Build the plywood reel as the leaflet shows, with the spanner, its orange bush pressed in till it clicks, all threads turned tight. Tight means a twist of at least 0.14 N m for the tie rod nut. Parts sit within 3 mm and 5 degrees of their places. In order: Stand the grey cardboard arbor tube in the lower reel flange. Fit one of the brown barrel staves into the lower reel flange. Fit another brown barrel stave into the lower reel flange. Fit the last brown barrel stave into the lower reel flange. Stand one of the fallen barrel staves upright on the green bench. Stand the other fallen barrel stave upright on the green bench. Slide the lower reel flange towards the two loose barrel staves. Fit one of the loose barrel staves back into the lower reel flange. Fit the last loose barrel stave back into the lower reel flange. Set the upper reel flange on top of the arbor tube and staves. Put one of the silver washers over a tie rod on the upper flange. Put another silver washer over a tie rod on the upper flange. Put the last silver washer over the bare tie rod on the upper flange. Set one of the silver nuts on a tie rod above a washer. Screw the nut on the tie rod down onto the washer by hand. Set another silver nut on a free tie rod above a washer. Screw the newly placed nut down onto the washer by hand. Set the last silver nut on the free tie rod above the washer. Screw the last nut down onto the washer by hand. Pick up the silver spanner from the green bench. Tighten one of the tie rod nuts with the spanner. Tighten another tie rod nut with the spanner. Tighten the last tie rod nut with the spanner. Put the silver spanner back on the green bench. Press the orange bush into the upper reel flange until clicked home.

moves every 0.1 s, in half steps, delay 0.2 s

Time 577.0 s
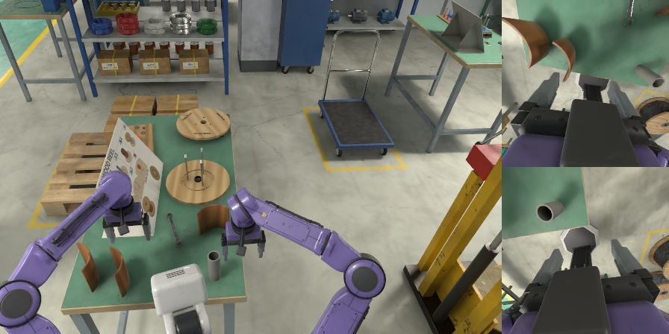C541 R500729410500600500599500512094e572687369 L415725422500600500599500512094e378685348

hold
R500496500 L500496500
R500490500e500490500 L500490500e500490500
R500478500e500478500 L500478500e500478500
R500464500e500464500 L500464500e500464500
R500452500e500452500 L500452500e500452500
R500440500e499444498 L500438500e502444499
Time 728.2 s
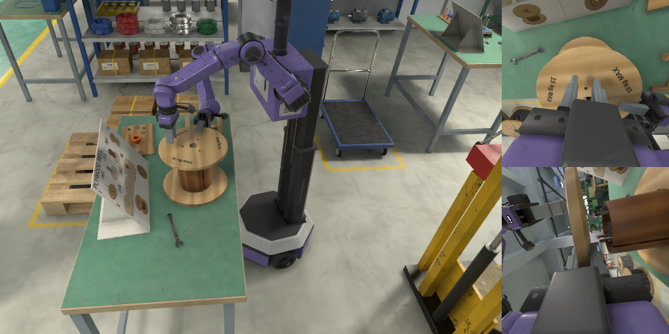C541 R451731563483498401500600498019e444703694 L429720540500600500515500599028e504630558

hold
R503498500493500501500
hold
hold
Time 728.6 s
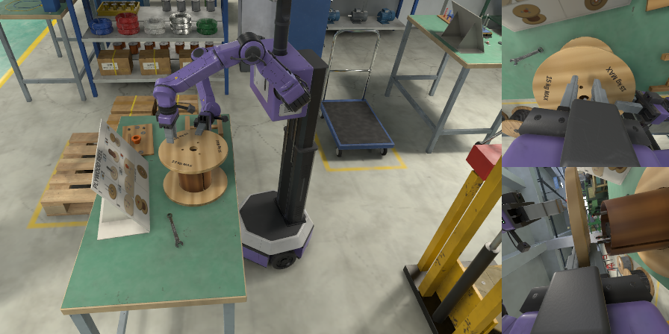C541 R452732562483498401500600498019e445703693 L429719540500600500515500599028e504630558

hold
hold
R501502502496508501500
R502510503497514500500
R502512503498514501500
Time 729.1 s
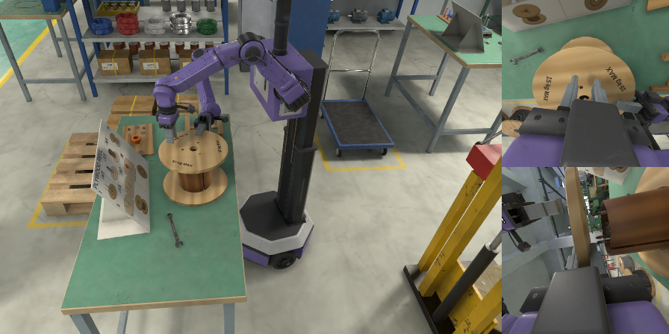C541 R452732562483497402500600497019e445704693 L429719540500600500515500599028e504630558

hold
hold
R501496502496500501500
R501496502
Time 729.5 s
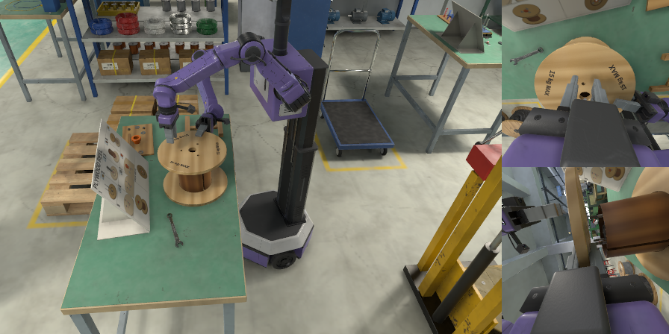C541 R452734562476498403500600498019e445706692 L429719540500600500515500599028e504630558

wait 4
R501502502
R502508503497500502500
R502512503
R502512503
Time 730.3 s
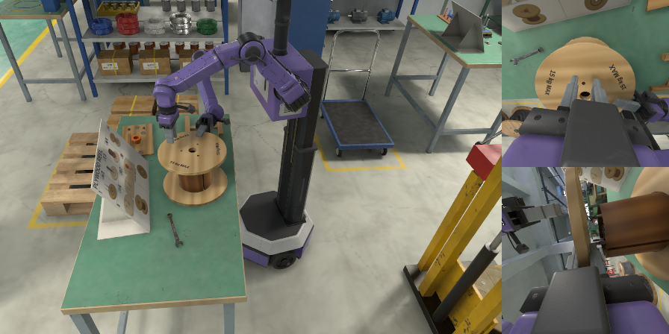C541 R452735562476498403499600498019e445706692 L429719540500600500515500599028e504630558

R501512502
R503514500
R503516500
R503520500
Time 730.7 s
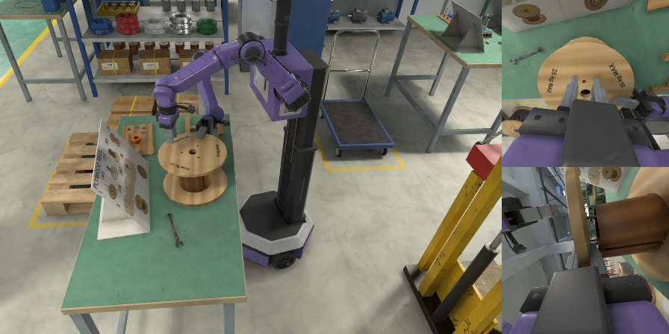C541 R452738563476498403499600498019e446708692 L429719540500600500515500599028e504630558

R501520502
R501520502
R501516502
R503512500
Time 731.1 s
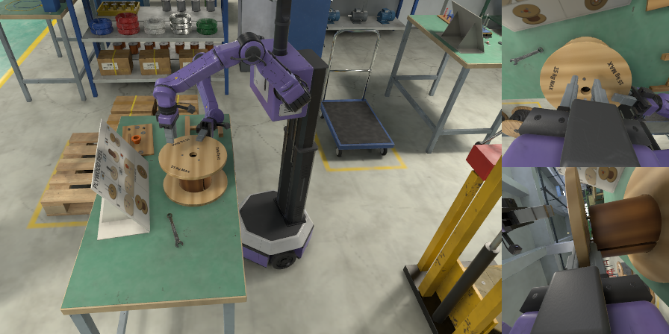C541 R452741563476498403499600498019e446709691 L429719540500600500515500599028e504630558

R500510500
R500508500
hold
hold
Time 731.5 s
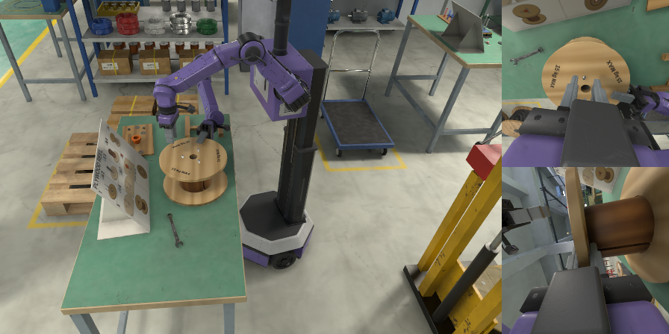C541 R452744563476498403499600498019e447711691 L429719540500600500515500599028e504630558

hold
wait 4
R501498502501500502531
hold
hold
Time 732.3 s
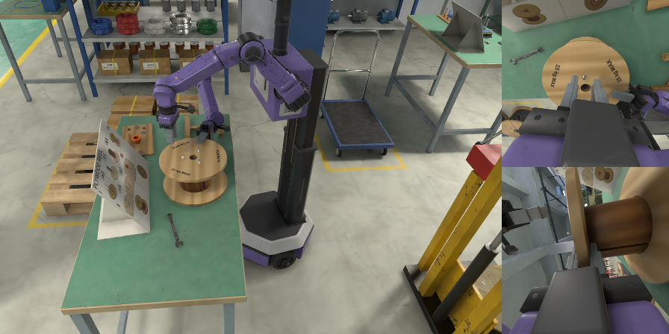C541 R452744563476498403499600498031e447711691 L429719540500600500515500599028e504630558

hold
R504502512
R510502535
R517500563e507500561
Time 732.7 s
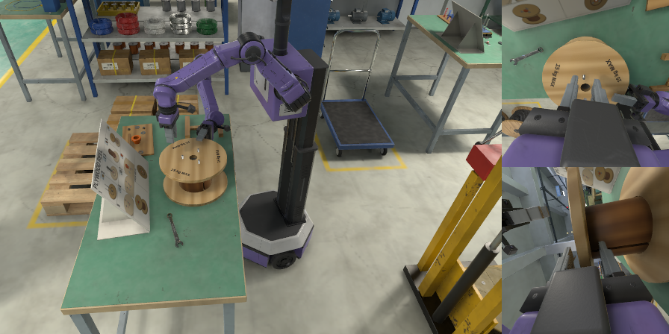C541 R452744563476498403498600499050e447711691 L429719540500600500515500599028e504630558

R524500591
R523488594
R520468576
R508432549495500509500
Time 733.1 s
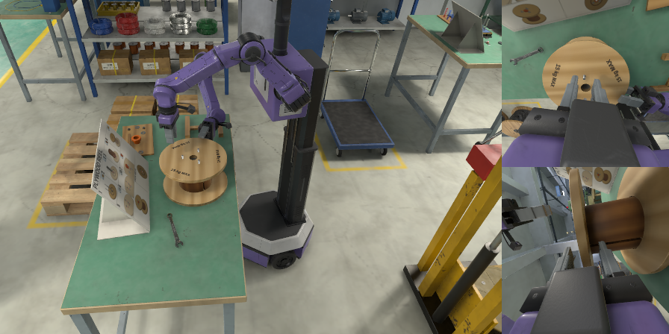C541 R455744575476499403499600499050e448710702 L429719540500600500515500599028e504630558

R495396527485500527500
R486366518476498550500
R484348518467498572500
R491344525461496587500
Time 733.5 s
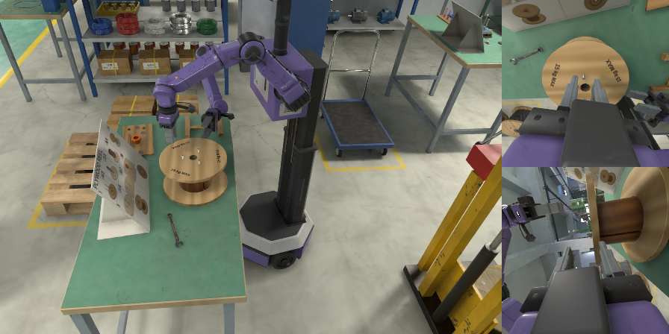C541 R455731581477491403488599493050e448704710 L429719540500600500515500599028e504630558

R505346532456494593500
R525354539456490596500
R543366545455488597500
R560382550457484598500
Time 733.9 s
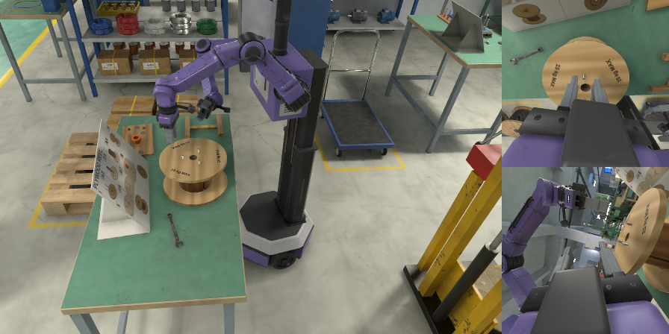C541 R454710585488465407450583476050e448696713 L429719540500600500515500599028e504630558

R572402555457482598500
R581422561460478598500
R588444566461476599500
R590468569464472600500
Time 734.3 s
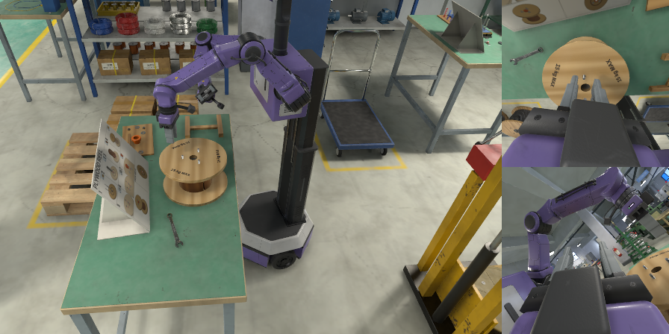C541 R463691593519446418420540456050e448688716 L429719540500600500515500599028e504630558

R590492572470470600500
R584514574473468601500
R572534575478468601500e513436513
R559556578481466602500e514434512
